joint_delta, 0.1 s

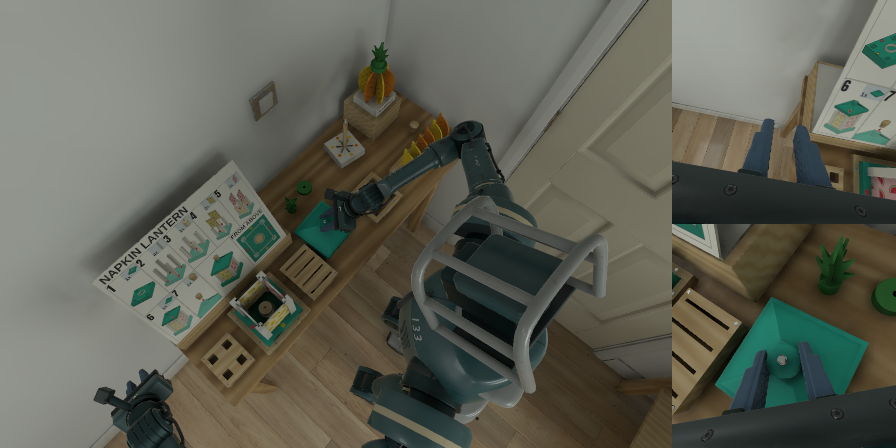R joints 45 63 -75 118 -143 45 39, 454 -200 61, 54 30 -79, 49 -87 0, 31. L joints 69 66 -62 87 -102 57 4, 610 392 257, 65 -18 -74, -27 -96 -1, 22. Torso joints 435. Base. Camera 205 239 1247, 17 -35 -92, -90 -44 1

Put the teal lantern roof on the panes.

R501501501502502502499469 B500500500
